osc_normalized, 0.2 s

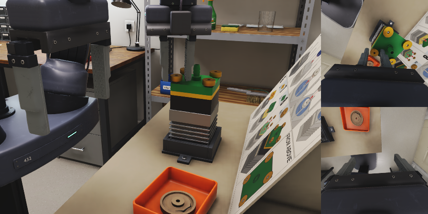R 450 -190 176, -1 0 -100, 9 -100 0, 110. L 484 42 164, 0 0 -100, 85 52 0, 31. Camera 691 -430 301, -42 83 -37, 89 46 0

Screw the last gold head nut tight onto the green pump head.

[0.000, 0.000, 0.000, 0.000, 0.000, 0.000, -0.99, 0.000, 0.000, 0.001, 0.001, 0.005, 0.186, 0.99]
